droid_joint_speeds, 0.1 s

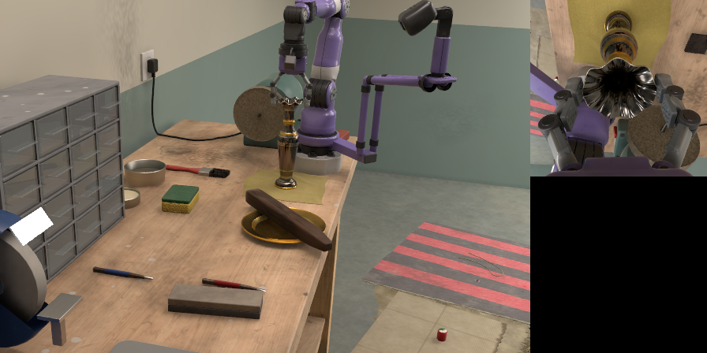R joints -31 -23 121 1 83 155, 157 93 214, 0 0 -100, 82 -57 0, 66. Camera 985 1303 555, -50 -79 -34, -85 52 4

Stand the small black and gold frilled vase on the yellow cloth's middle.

[0.00, 0.00, 0.00, 0.00, 0.00, 0.00, 0.00]
